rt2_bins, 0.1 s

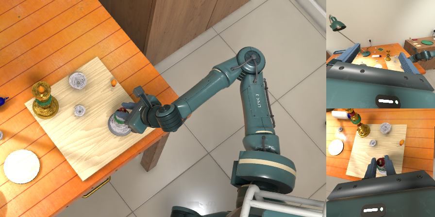R 462 -351 144, 63 -24 -74, -35 -94 0, 24. L 435 83 494, 67 -74 -7, -73 -62 -29, 110. Base. Camera 410 213 1687, -4 -36 -93, -97 -19 12

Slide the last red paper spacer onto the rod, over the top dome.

0 128 128 124 128 128 128 211 128 128 128 128 128 128 0 128 128 128
